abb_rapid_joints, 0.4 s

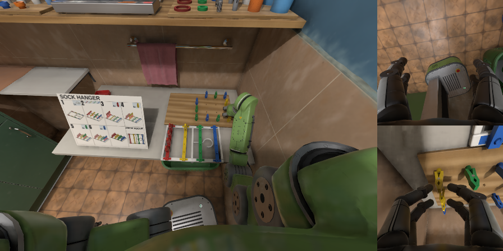R joints 21 2 27 101 138 122 47, 556 -373 877, 49 -18 -85, 33 94 0, 26, tips 18 -20 147, 18 22 147, -18 22 147, -18 -22 147. L joints 90 -46 53 89 40 -118 105, 83 439 684, 0 0 -100, 91 -42 0, 126, tips 18 74 147, 18 -74 147, -18 -74 147, -18 74 147. Torso joints 634. Base. Head -12 54. Camera 103 -15 1471, 57 -12 -81, -20 -98 0
T_ROB_R: MoveAbsJ [20.5,1.7,27.5,101.0,138.4,122.0,47.1], vmax, fine, tool0;
T_ROB_R: g_MoveTo 26.4;
T_ROB_R: Set_thumb [18.4,-20.4,147.0];
T_ROB_R: Set_index [18.4,22.0,146.8];
T_ROB_R: Set_middle [-18.4,21.7,146.8];
T_ROB_R: Set_ring [-18.4,-21.9,146.6];
T_ROB_L: MoveAbsJ [89.6,-46.0,52.8,88.9,39.9,-117.9,105.1], vmax, fine, tool0;
T_ROB_L: g_MoveTo 126.1;
T_ROB_L: Set_thumb [18.4,74.0,146.6];
T_ROB_L: Set_index [18.4,-74.0,146.6];
T_ROB_L: Set_middle [-18.4,-74.1,146.5];
T_ROB_L: Set_ring [-18.4,74.1,146.5];
Set_torso [634.0];
Set_base [0.0,0.0,0.0];
Set_head [-11.6,54.4];

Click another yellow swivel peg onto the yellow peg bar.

T_ROB_R: MoveAbsJ [21.6,1.6,26.6,100.6,141.5,120.2,44.9], vmax, fine, tool0;
T_ROB_R: g_MoveTo 0.0;
T_ROB_R: Set_thumb [18.3,-10.9,145.8];
T_ROB_R: Set_index [18.4,9.2,145.1];
T_ROB_R: Set_middle [-18.4,8.9,145.4];
T_ROB_R: Set_ring [-18.4,-10.2,145.1];
